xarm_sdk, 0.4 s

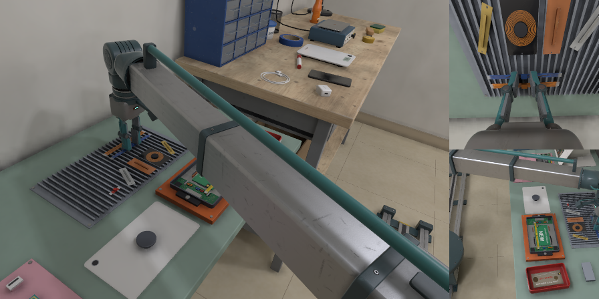R 922 -347 23, 0 0 -100, 0 100 0, 22. Camera 403 129 509, 37 -72 -58, -85 -51 10
arm.set_servo_cartesian([922.1, -346.9, 23.3, -179.8, 0.1, 180.0])
arm.set_gripper_position(195)

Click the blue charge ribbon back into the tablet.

arm.set_servo_cartesian([921.9, -346.9, 21.3, -179.9, 0.1, 180.3])
arm.set_gripper_position(53)
